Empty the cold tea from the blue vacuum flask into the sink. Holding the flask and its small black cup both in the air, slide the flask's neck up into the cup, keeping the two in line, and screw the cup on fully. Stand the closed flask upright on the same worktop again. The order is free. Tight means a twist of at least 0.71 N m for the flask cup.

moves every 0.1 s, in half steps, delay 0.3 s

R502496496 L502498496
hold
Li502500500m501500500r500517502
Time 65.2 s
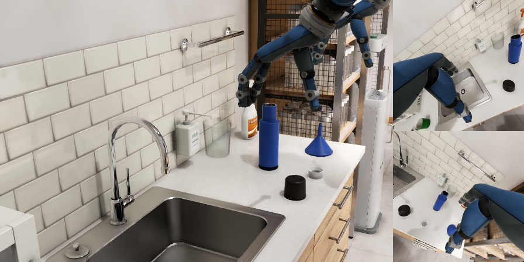C519 R631582672500600500413500550154t526483696i537667699m507668700r478668694e670479560 L558587560500600500587500450154t526517696i537333698m507332700r478331694e586487436

Li503500500m502500500r500566490
Li504500500m503500500r502592454
Lm503500500r504575417
L502496496r504532429
hold
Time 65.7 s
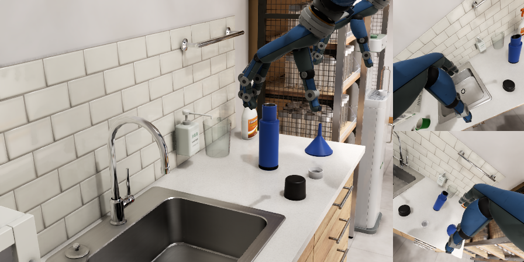C519 R631582672500600500413500550154t526483696i537667699m507668700r478668694e669479560 L558587560500600500587500450154t526517696i540333699m509332700r478403678e585487436

Lr500500491
Rm500499500r500499500 Lt500499500m500501500r500500498
R499500497498502504500 L502502501
R496504498497504507500t500501500i500499500 L507510510t500496501i500502501
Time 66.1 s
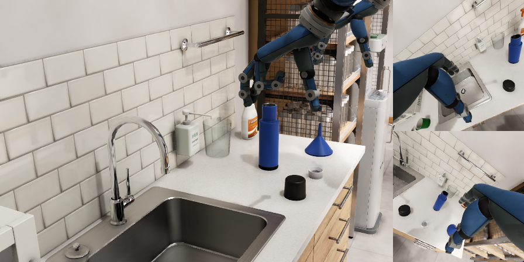C519 R631582672500600500413500550154t526483696i537667699m507668700r478668694e670479560 L558587560500600500587500450154t526518696i541333699m511332700r482435607e586487436

R491516500491510516500t500502500r500498500 L514528526i500503501m500503500
R487528505486514526500t500511503i500492502m500494500r500495500 L523546546t500497501i500504501m500501500
R481544507479522536500t500504501i500496501m500495500 L531568567t500495501i500506500m500505500
R478554510475526546500t500503501i500497501m500501500r500495500 L538584586t500495501i500505500m500506500
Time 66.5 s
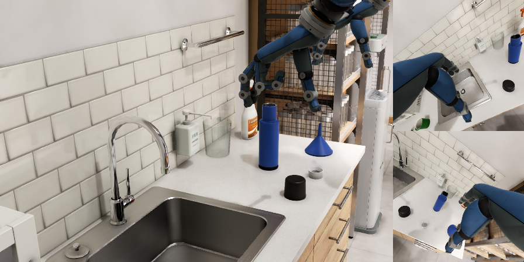C519 R630584672496600497415498552154t527485697i537665699m507667700r478666694e670479562 L559589562500600500587500450153t526514697i541336700m511335699r482435607e585487438

R474562508469530552500t500507501i500497500m500501500e539502606 L544596595i500504500
R472564509469532554500t500502500m500495500r500497500e523516614 L546602601t500498500i500505500m500506500
R471566506468532556500t500503500i500497500m500495500r500496500e517524620 L548604601t500493500m500505500
R471568506468532556500i500497499m500495500r500496500e521532631 L546606601t500500501i501505500m500506500
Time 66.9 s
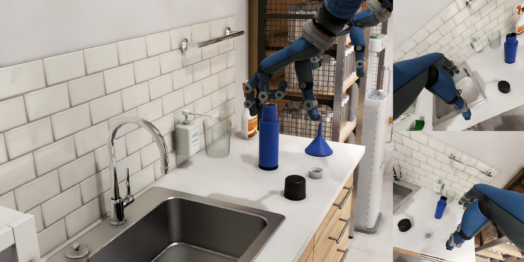C519 R626591673476596488422488562145t527491699i537660700m507665700r478661694e677477573 L563600573501600499587499450143t526510698i541342700m511340699r482435607e586489454

R470570504468532556500t500503500i500497500m500495500r500495500 L548604601t500507498i501505500m500505500
R470572504469532554500i500496500m500495500r500496500 L547604603i500505500m500506500
R470574504469532554500t500503499i500495500m500495500r500495500 L549604604t500503499i500499500m500503500
R470572504469532554500m500495500r500496500 L547604603t500492501i500502500m500503500r500500498
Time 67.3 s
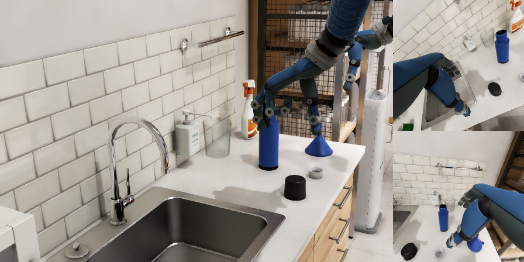C519 R619601674447582479439480576135t527495699i537655700m507657700r478656694e681480591 L570617589501600498587498451135t526509699i542349700m511347699r482435607e588496474

R469574501469532554500t500503500i500496500m500495500r500495500 L544608595t500494500i500504500m500504500r500501500
R469574501468532556500t500506500i500496500m500495500r500496500 L539610584t500489500i500511500m500511500r500500501e502606606
R467576500468532556500i500495500m500495500r500495500 L532610565t500490500i500505500m500505500r500500501e479614585
R465576499466532555500t500504500i500496500m500495500r500495500 L522606543t500489500i500505500m500505500e462616564
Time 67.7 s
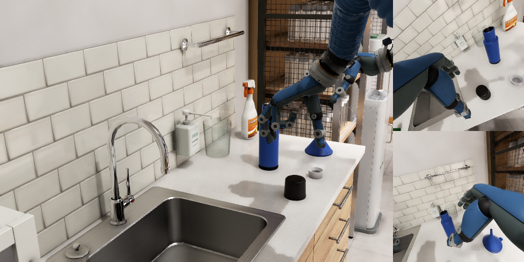C519 R612611675422559478459478588126t527498698i537649700m507651699r478650694e686489612 L577633605501600498587498450128t526506698i542352700m511352699r482436606e592508494

R463576499467530553500t500505500i500495500m500495500r500495500 L511590523t500490500i500503500m500503500e462600544
R461576498467530553500i500495500m500495500r500496500 L507568510t500497500i500504500m500504500r500500498e465580528
R461580498470528550500t500505500i500496500m500495500r500496500e493680616 L504542502t500499500i500501500m500501500r500500499e473558516
R457586498473526545500t500502500i500499500m500499500e478680596 Lt500497500i500502500m500502500
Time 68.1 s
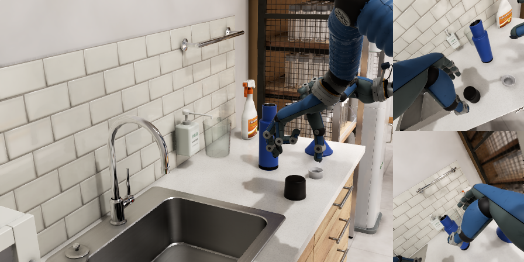C519 R605622676406531486480485597113t527505698i537643700m507644699r478643694e689508635 L581650614500600498587499450107t526493698i542360700m511360699r482436607e588523505

R454590499480520535500t500508500i500496500m500498500 L502506496t500489500i500505500m500505500r500499497
R453594498486512522500t500502500i500499500m500498500 Lt500499500i500501500m500501500r500500501
R457582498t500505500i500497500m500497500 Lt500501500i500498500m500498500
R464566497t500498500i500501500m500499500
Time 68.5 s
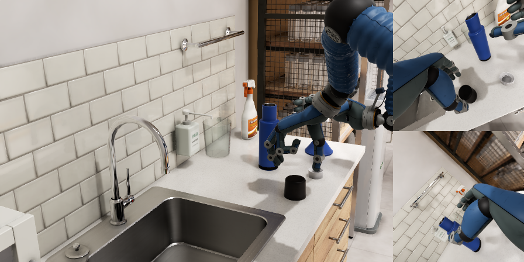C519 R597635677400503499498497600101t527512698i537638700m507640700r478640694e687535652 L581655615500600500587500450095t526485698i542365700m511365699r482435604e586529506

R476540495
R485520493499498497500
hold
hold
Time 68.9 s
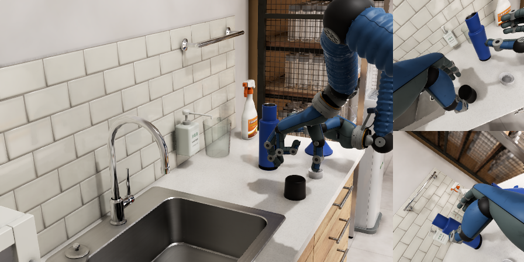C519 R592645678400499500500499600101t527512698i537638700m507638700r478640694e682550655 L581656615500600500587500450100t526488698i542362700m511362699r482436606e585529506

L501498498
hold
R502496496500500500500
hold
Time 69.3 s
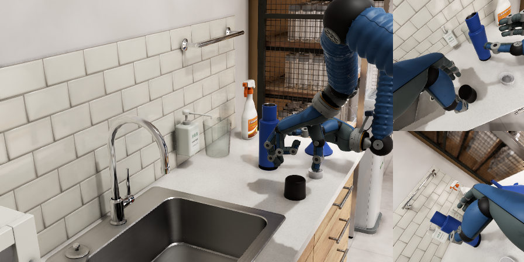C519 R592646677400500500500499600101t527511698i537638700m507638700r478640694e681551655 L581655615500600500587500450100t526488698i542362700m511362699r482436606e585529506

R502496496 L503496495
L503494495
L503492495
hold
hold
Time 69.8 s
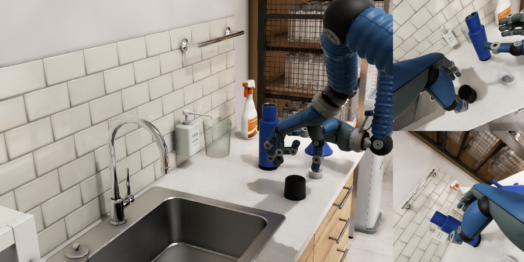C519 R592646677400500500500500600101t527511698i537638700m507638700r478640694e681551655 L581656615500600500587500450100t526488698i542362700m511362699r482436606e585529506

hold
L500498496
hold
R499496497
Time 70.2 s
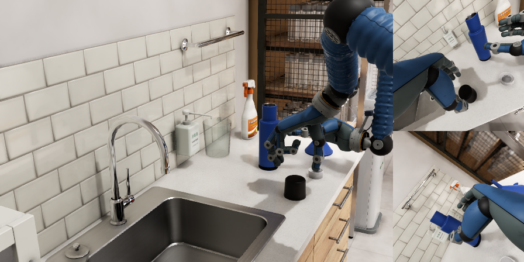C519 R592646677400500500500500600101t527511698i537638700m507638700r478640694e681551655 L581655615500600500587500450100t526488698i542362700m511362699r482436606e585528506

R491498496 L502504496
R478500496t500501500r500499500 L502510496t500501500
R455504497i500499500m500499500 L500526496t500497500i500502500m500502500r500500499
R433506498i501500500m499500500r500499500 L499540497502500501500t500498500r499500500e485548517
R416508496t500504500i500498500m500499500 L497550497t500497500r500500499e481558518
R406510494t499500500i500500499r500498500 L499556497t500492500i500504500m500505500r500499496e473570516
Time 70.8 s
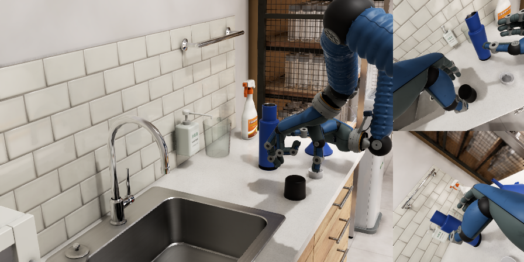C519 R589647677400500500500500600101t527512698i537638700m507638700r478639694e679552654 L581657615500600500587500450100t526488698i542362700m511362699r482436606e585529506

R403512495t500503500i500498500m500498500 L497556497t500500499i500501500m500501500r500500501e477568516
R406510494t500502500i500497500m500496500r500497500 L500554496t500495500i500504500m500504500r500500499e484562517
R414508496499502497500t500503500m500499500 L502548496t500501500i500500499m501500500r500500503e486558516
R423504495t500502500i500496500m500497500r500497500 L503542497t500496500i500502500m500502500r501500500e485556513
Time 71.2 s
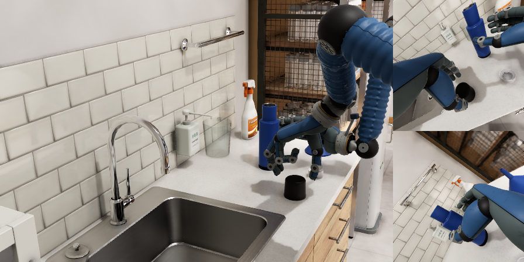C519 R575649678400499499499499600098t526514698i537637699m507637700r478637694e672555652 L581665615500600500587500450090t527482698i542366700m511366700r481435604e582537508

R434500496t500503500i500498500m500499500r500496500 L503536497t500501500m501500500r500500502
R441498495t500510500i500494500m500496500r500494500 L502532496t500497500i500503501m500502500r500500499
R445496495t500504500m500495500 L500526496t500501500i500501500m500501500r500500501
R452496495t500503500i500495500m500495500r500496500 L499520497t500501500m500501500
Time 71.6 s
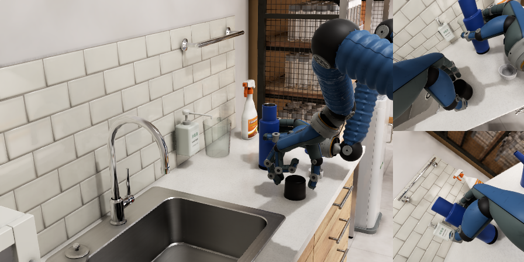C519 R563650678400499500500500600091t527517698i537633700m507634700r478634694e665558649 L581673615500600500587500450088t527481698i542368700m511367700r482435606e580543509

R460496495i500499500m500499500 Lt500501500
R471494496t500506500i500497500m500499500
R484496497t500501500i500499500m500499500
Rt500505500i500496500m500497500
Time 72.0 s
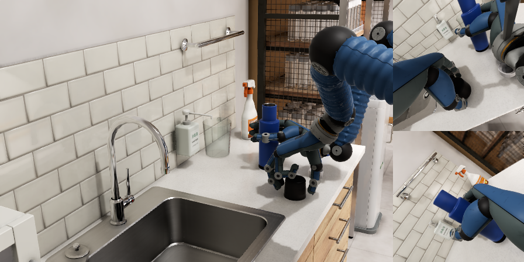C519 R555650677400499500500500600080t527522698i537627700m507629700r478628694e661559647 L581677615500600500587500450087t526481698i542369700m511368700r482435607e580546510

Rt500497500i500501500m500498500
Rt500503500i500496500m500496500r500496500 Lt500496500i500504500m500504500
Rt500504500i500495500m500495500r500495500 Lt500495500i500505500m500505500
Rt500504500m500495500r500495500 Li500505500m500505500
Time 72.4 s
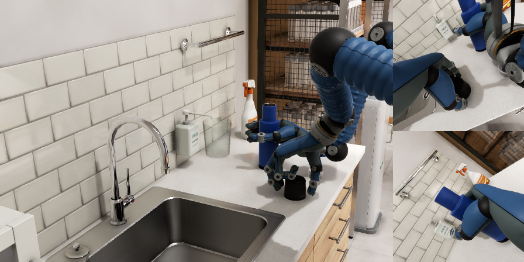C519 R552651677400500500500500600075t527525698i537625700m507627700r478628694e660559646 L581677615500600500587500450087t526481698i542369700m511369700r482435607e580546510

Rt500504500i500495500m500495500r500495500 Lt500496500i500505500m500505500
Rt499503500i500495500m500495500r500495500 Lt500496500i500505500m500505500
Rt499504500i500495500m500495500r500495500 Lt500496500i500505500m500505500
Rt500504500i500495500m500495500r499495500 Lt500496500i500505500m500505500
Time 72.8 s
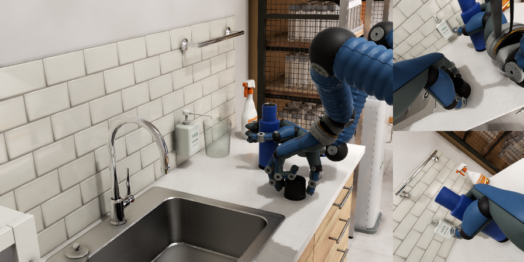C519 R552651677400500500500500600065t527529698i537619700m507621700r478622694e660559646 L581677615500600500587500450076t527476698i542375700m511375700r482435607e580546510

Rt500504500i500495500m500495500r499495500 Lt500496500i500505500m500505500
Rt500504500i500495500m500495500r500495500 Lt500501500i500499500m500505500
Rt500505500i500495500m500495500r500495500 Lt500492499i500503499m500503499r500500498
Rt500505500i500495500m500495500r500495500 Lt501482498i499508499m500506498r500500495
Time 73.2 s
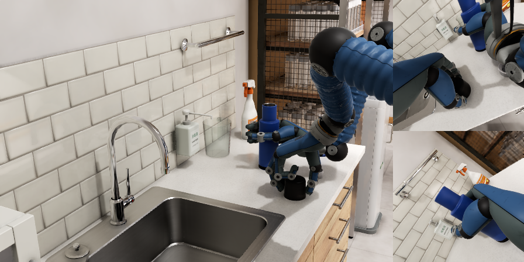C519 R552651677400500500500500600052t526535698i537612700m507614700r478614694e660559646 L581677615500600500587500450067t527474698i542381700m511381700r482435607e580546510

Rt500505500i500495500m500495500r500495500 Lt501474496i499511498m499509497
Rt500505500i500495500m500495500r500495500 Lt501477496m499510497r500500495
Rt500505500i500495500m500495500r500495500 Lt502476496i499513498m500513497r500500495
Rt500505500i500495500m500495500r500495500 L502496496r500500495
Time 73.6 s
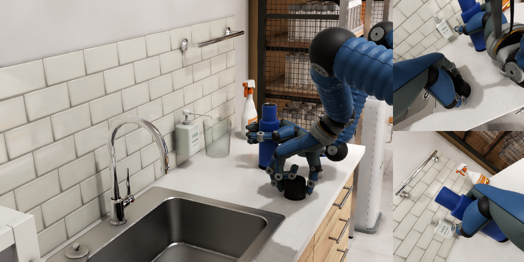C519 R552651677400500500500500600041t527540698i537606700m507608700r478609694e660559646 L581677615500600500587500450064t527471698i542381700m511381700r482435602e580546510

Rt500505500i500501500m500495500r500495500 Lr500499496
Rt500505500m500495500r500495500 Lr500499496
Rt500501500m500495500r500495500 Lr500499496
Rm500495500r500495500 Lr500499496
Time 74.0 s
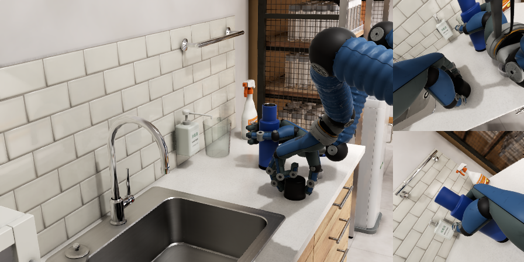C519 R552651677400500500500500600029t527546698i537603700m507600700r478601694e660559646 L581677615500600500587500450063t527471698i542381699m511382700r482434596e580546510

Rm500495500r500495500
Rm500495500r500495500 Lr499498498
Rm500495500r500495500
Rm500495500r500495500
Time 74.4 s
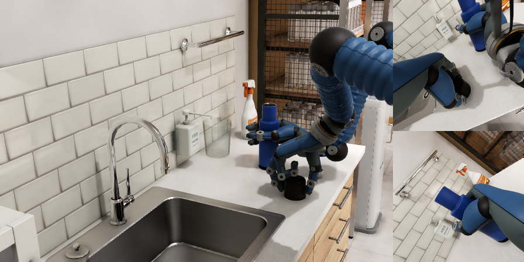C519 R552651677400500500500500600026t527547698i537604700m507594700r478595694e660559646 L581677615500600500587500450063t527471698i542382699m511382700r482433591e580546510

Rm500495500r500495500
Rm500494500r500495500
Rt500507498i500497499m500499499r500502500
Rt501516496i500493498m500499498
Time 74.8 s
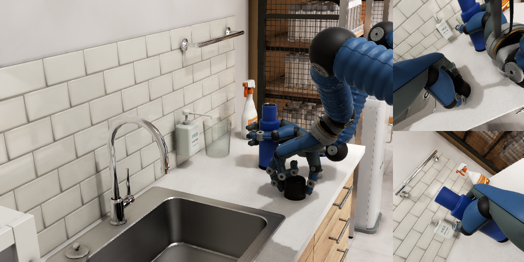C519 R552651677400500500500500600023t527546698i537604700m507587700r478588694e660559646 L581677615500600500587500450063t527471698i542382699m511382700r481432590e580546510

Rt502523494i500489497m500497497
Rt501520494i500490497r500499499
Rt501516496i500491498r501495498
hold
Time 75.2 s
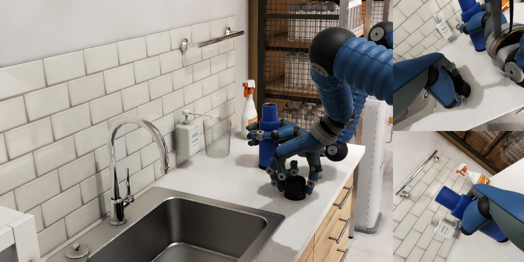C519 R552651677400500500500500600011t528555696i537600698m507585698r478591694e660559646 L581677615500600500587500450063t527471698i542382699m511382700r481432590e580546510

hold
Rt501515496
hold
hold
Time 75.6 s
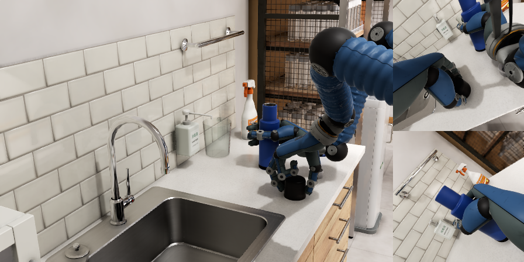C519 R552651677400500500500500600008t528556696i537598698m507583697r479588692e660559646 L581677615500600500587500450063t527471698i542382699m511382700r481432590e580546510

hold
R502494496
R503492495
R503490495
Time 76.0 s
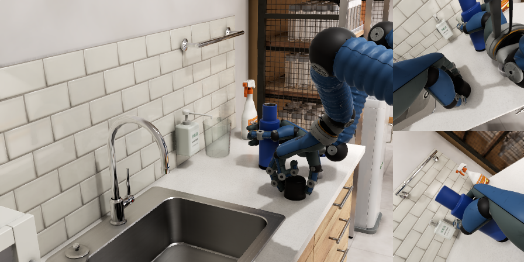C519 R552651677400500500500500600008t528556696i537598698m507583697r479588692e660559646 L581677615500600500587500450063t527471698i542382699m511382700r481432590e580546510

hold
hold
hold
hold
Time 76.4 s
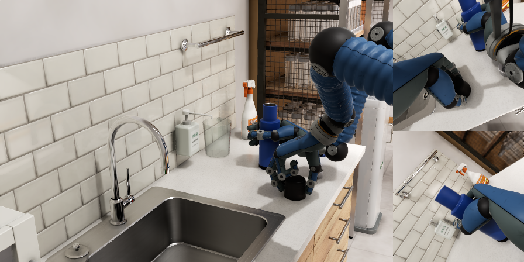C519 R553650677400500500500500600008t527556696i537598698m507583697r479588692e660559646 L581677615500600500587500450063t527471698i542382699m511382700r481432590e580546510

hold
L502494496
R502488496 L502486496
R502482496 L502470496
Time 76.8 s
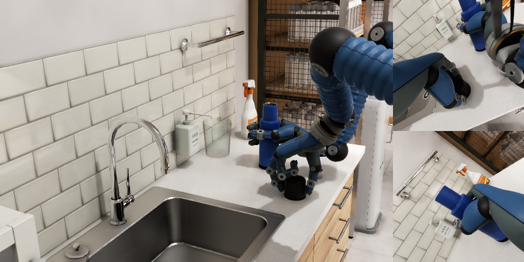C519 R553650677400499500500500600008t527556696i537598698m507583697r479588692e660559646 L581677615500600500587500450063t527471698i542382699m511382700r481432590e580546510

R502466496 L502444496
R500452496 L501418494
R499436488499498497500e508454493 L498392486500496500500
R495430478497496497500 L496376476500492500500
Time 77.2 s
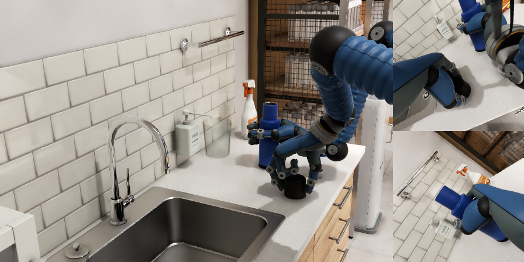C519 R553648677400499500500500600008t527556696i537598698m507583697r479588692e661558646 L581673615500600501587500450063t527471698i542382699m511382700r481432590e580544509

R484436453493494497500 L489370453498482499500
R474448427489490499500 L483372433498474499500
R461466394484488501500 L476380410498464499500
R455480369479484502500 L470386392498458499500
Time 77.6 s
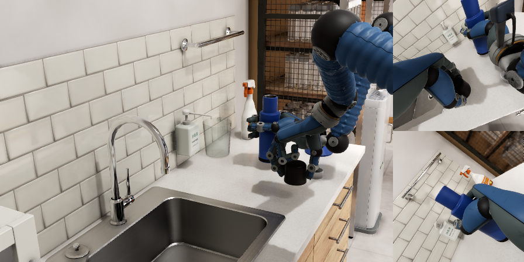C519 R551639674400500498498502600008t527556696i537598698m507583697r479588692e663549645 L580655611499600501589501455063t527471698i542382699m511382700r481432590e580533504

R449492353477482503500 L467390381496454498500
R446494345475480502500e458506472 L466392377496452498500
R447496343475480502500e456510471 L465392374495450497500
R445496343475478502500e453510468 L465392374495450497500
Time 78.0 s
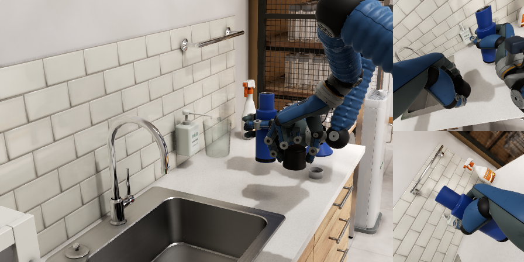C519 R544636654400498491491513599008t527556696i537598698m507583697r479588692e661545642 L575638596499600503597501475063t527471698i542382699m511382700r481432590e579520493

R447496343475478502500e452512465 L465392374495450497500
R445496343475478502500 L465392374495450497500
R447496343473478501500 L465392374494450499500
R445498343473478501500 L465392374494450499500
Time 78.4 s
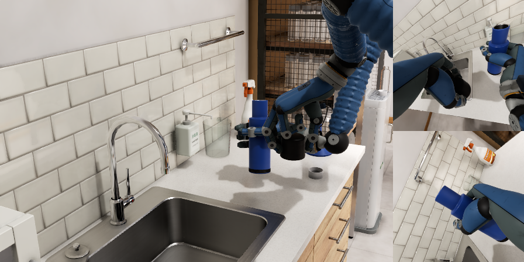C519 R537636634402494483482524595008t527556696i537598698m507583697r479588692e654546637 L570624580500600503600500498063t527471698i542382699m511382700r481432590e579508480

R445496343475478502500 L465390374494450499500
R445496343475478502500e448526456 L466392377496450498500
R446498341476478500500e447528453 L469400385496454498500
R446498341476478500500e447528452 L473412395496458498500t503475496r500499499
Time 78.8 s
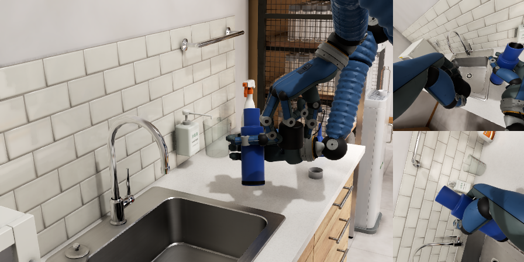C519 R528636610404489474472537589008t527556696i537598698m507583697r479588692e647549632 L564608561499600502597500524063t527471698i542382699m511382700r481432590e580499466

R446498341476478500500e448530450 L479430417495468497500
R445498343476478500500e447536447 L486450441494476499500
R445498343474478499500e447538443 L492470465
R447498343474478499500e449544444
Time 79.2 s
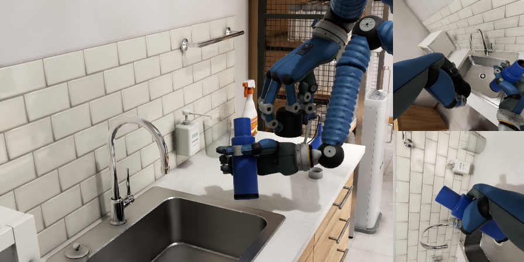C519 R519636585407483466462547580008t527556696i537598698m507583697r479588692e638553625 L560594545500600503589499545063t527471698i542382700m511382700r481431590e581493454

R446498345474480499500e449546439
R446498345476480500500e452548441
R447498343476480500500e451548434
R447498343476478500500e454552433
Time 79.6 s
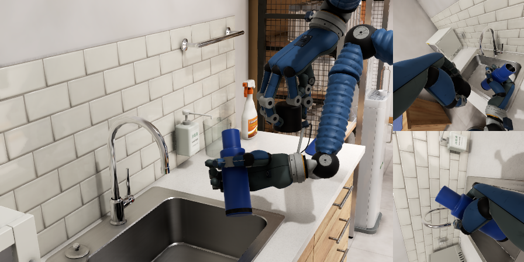C519 R511636561412476459453557568008t527556696i537598698m507583697r479588692e630560617 L558591541500600501587500550063t528471698i542382700m511382700r481431590e582492452

R450498354476480500500e459548435
R456498372478482499500e463544437
R468498402484486497500
R479496431490490498500
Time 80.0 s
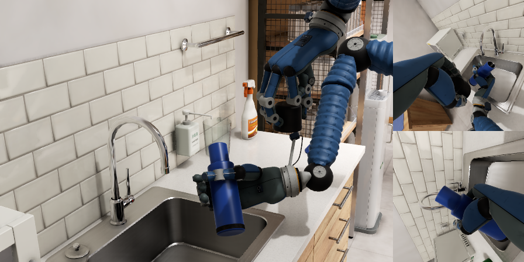C519 R502636537417468454446564554008t527556696i537598698m507583697r479588692e623568607 L558591540500600500586500550063t528471698i542382700m511382700r481431590e582492453

R489494462
R497496483
Rt503515496
hold
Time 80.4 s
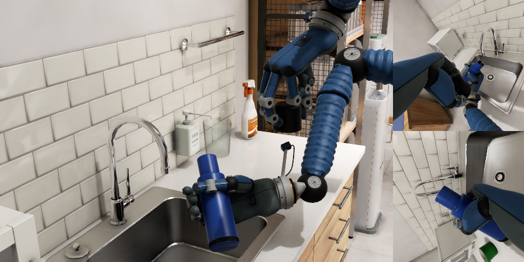C519 R497636523420464452442567546008t527556696i537598698m507583697r479588692e619573600 L558591540500600500587500550063t528471698i542382700m511382700r481431590e582492453

hold
hold
R502494501499500497500
R503496503 L505496503t501475495
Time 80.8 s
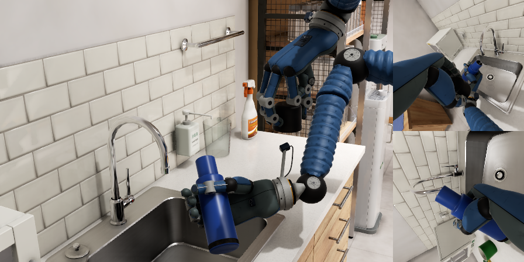C519 R497636523420464452442568546008t527556696i537598698m507583697r479588692e619572600 L558591540500600500587500550063t528471698i542382700m511382700r481431590e582492453

hold
R505496504
L505496503
hold
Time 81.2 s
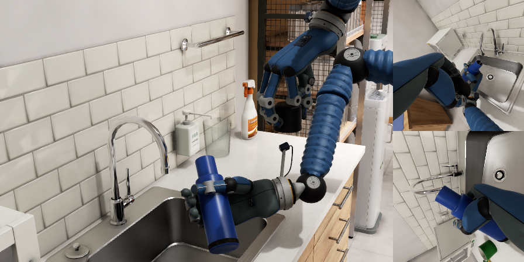C519 R497637523420465452443568546008t527556696i537598698m507583697r479588692e619572600 L558591540500600500587500550063t527471698i542381700m511382700r481431590e582492453

hold
R503496499495500497500 L504496500500490500500
R503500497491500496500 L504496502500480500500
R504508495481500493500 L504496502500458500500
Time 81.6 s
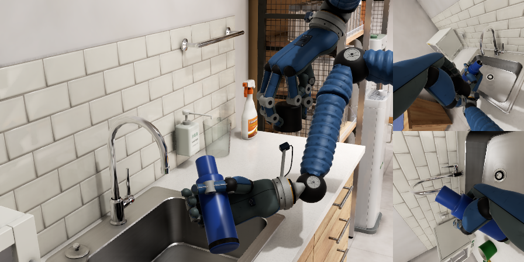C519 R497637523420465452443568546008t527556696i537598698m507583697r479588692e619572600 L559591541500600500586500550063t527471698i542381700m511382700r481431590e582492453

R505514494470500493500 L505498503500440500500e525510571
R505522489460500491500 L505498503500418500500e540508591
R505524489454500490500 L505498503500402500500
R506524487450500488500 L505494504500392500500
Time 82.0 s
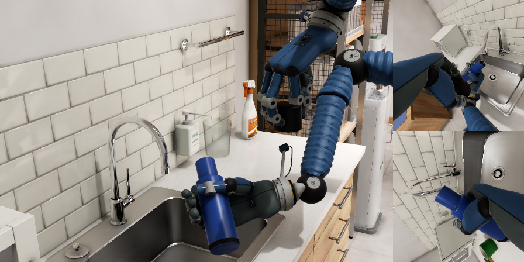C519 R497638523419463455444572540008t527556696i537598698m507583697r479588692e620575601 L559591541500600500577499564063t527471698i542381700m511382700r481431590e584492458

R504524491450500488500 L504494502497388501500
R503522493453500487500 L504496502498388499500
R504518495457500489500 L504498502498388499500
R505514498461500489500 L504498502500388500500
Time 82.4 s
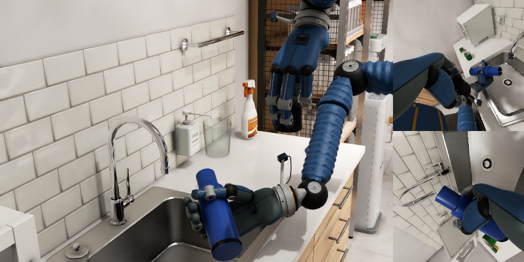C519 R497642521417456465448583521008t528556696i537598698m507583697r479588692e621585604 L559590541500600501532499595063t527471698i542381700m511382700r481431589e589494471

R504512500465500490500 L504496500500388500500
R504508502468498492500 L503496499500390500500
R502508501470498493500 L503496499501392498500e432552486
R502502505471498491500 L501498498501392498500e400568454
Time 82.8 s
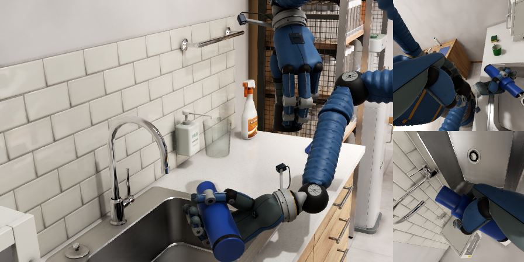C519 R497645522415454476452588502008t528556696i537598698m507583697r479588692e623593606 L559591541499600500473500596063t527471698i542381700m511382700r481431589e586500478

R502500505473498492500e511524514 L501498498502392496500e377580424
R502496505473500492500 L502498496503392497500e374582400
R499494506473500492500 L503496495503390497500e383578385
R501492507472500494500 L504496495503388497500e402566373
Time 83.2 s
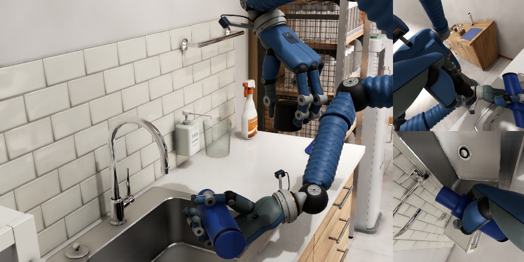C519 R497647523413453483455588486008t528556696i537598698m507583697r479588692e626598609 L559591542498600499420499560063t527471698i542381700m511382700r481431589e576506473

R502490510472500494500 L504494495504386495500e417556365
R502492510472500494500 L504494500504386495500e425560356
R501490512472500494500 L504494500506386496500e431568347
R500490513470500493500 L504494500506386496500e438578344
